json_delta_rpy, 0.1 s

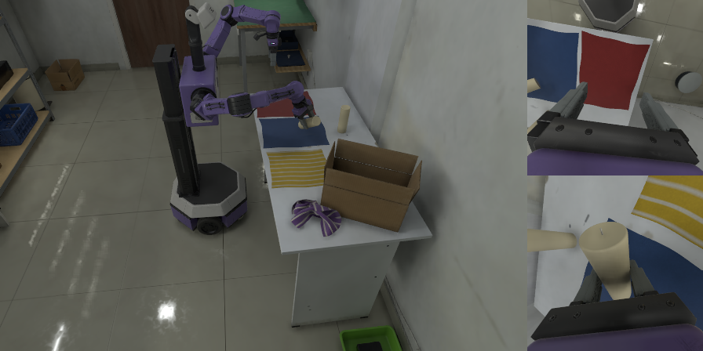R 592 -240 95, 42 0 -91, -73 -60 -33, 49. L 439 127 276, 0 0 -100, 0 100 0, 94. Base. Camera 240 -1696 1102, 6 73 -68, 100 -9 -1

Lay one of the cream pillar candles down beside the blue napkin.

{"right": {"position": {"x": -7.4, "y": 5.5, "z": -1.0}, "rotation": {"roll": 2.1, "pitch": 2.2, "yaw": -2.2}, "grip": 0.41}}
